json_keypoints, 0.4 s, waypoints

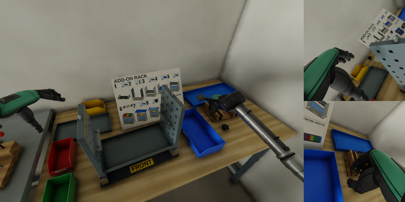R 589 -303 162, 16 -5 -99, 95 -28 16, 22, tips 15 28 124, 21 65 126, 4 65 125, -13 65 121, -27 67 110. L 421 344 314, 36 -11 -93, -88 29 -38, 96, tips 15 12 123, 21 -106 124, 4 -106 125, -13 -107 122, -28 -104 102. Base. Head 0 38. Camera 98 0 633, 77 0 -64, 0 -100 0
{"right": {"points": [570.4, -297.6, 280.4, 569.5, -297.3, 158.6, 609.0, -308.8, 165.4], "thumb": [15.1, 28.4, 124.3], "index": [20.5, 65.0, 125.7], "middle": [4.0, 65.1, 124.8], "ring": [-12.5, 65.3, 121.5], "little": [-27.1, 67.2, 109.6]}, "left": {"points": [377.2, 357.1, 424.8, 369.6, 360.2, 291.8, 471.7, 327.1, 335.7], "thumb": [15.1, 12.0, 123.1], "index": [21.1, -105.7, 124.2], "middle": [4.0, -106.2, 125.3], "ring": [-12.5, -106.9, 121.5], "little": [-28.1, -104.4, 102.2]}, "base": [0.0, 0.0, 0.000], "head": [0.000, 0.662]}

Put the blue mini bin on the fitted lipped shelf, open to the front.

{"right": {"points": [586.5, -304.8, 243.4, 577.3, -294.9, 122.4, 603.5, -327.2, 124.9], "thumb": [15.2, 28.5, 124.3], "middle": [4.0, 65.2, 124.8], "ring": [-12.5, 65.5, 121.5], "little": [-27.1, 67.4, 109.7]}, "left": {"points": [377.4, 357.7, 424.1, 369.8, 360.7, 291.1, 471.9, 327.5, 335.1]}, "base": [0.4, 0.0, -0.001]}
